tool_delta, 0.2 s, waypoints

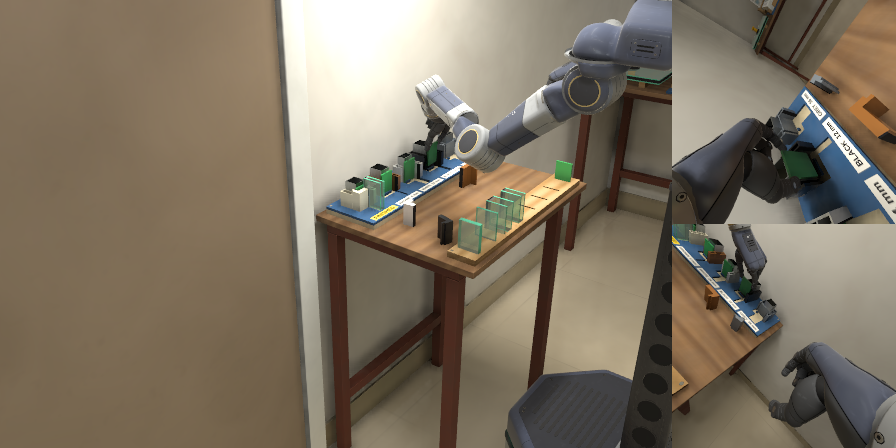R 630 701 2047, 0 100 -1, -90 0 44, 25, tips 15 19 124, 15 75 126, 7 43 74, -10 40 66, -21 39 59. L 256 785 1980, -27 93 24, -64 1 -77, 26, tips 16 -18 124, 16 -73 125, 7 -45 63, -10 -43 56, -22 -42 51. Base. Camera 880, -2 46 89, 100 3 0

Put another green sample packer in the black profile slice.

R500500500500500500501t500500500i500500500m500500499r500500500l500500500 L499497511500501503485t502479496i502521495m500500500r500500500l501501501 B500500500
